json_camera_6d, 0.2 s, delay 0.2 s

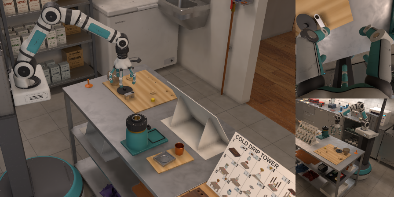R -147 -113 2283, -1 85 53, -67 39 -63, 121, tips 0 -69 147, 65 -21 147, 40 55 147, -41 55 147, -65 -21 147. Base. Camera 2146, 1 -84 -54
{"arm": {"position": [-0.147, -0.113, 2.283], "rotation": [0.742, 0.363, -0.564, -0.670, 0.392, -0.630], "gripper": 0.121, "thumb": [0.000, -0.069, 0.147], "index": [0.065, -0.021, 0.147], "middle": [0.040, 0.055, 0.147], "ring": [-0.041, 0.055, 0.147], "little": [-0.065, -0.021, 0.147]}, "base": [0.000, 0.000, 0.000]}

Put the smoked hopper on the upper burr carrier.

{"arm": {"position": [-0.178, -0.160, 2.397], "rotation": [0.774, 0.348, -0.529, -0.633, 0.415, -0.653], "gripper": 0.122, "thumb": [0.000, -0.068, 0.147], "index": [0.066, -0.021, 0.147], "middle": [0.041, 0.055, 0.147], "ring": [-0.041, 0.056, 0.147], "little": [-0.066, -0.022, 0.147]}, "base": [0.000, 0.000, 0.000]}
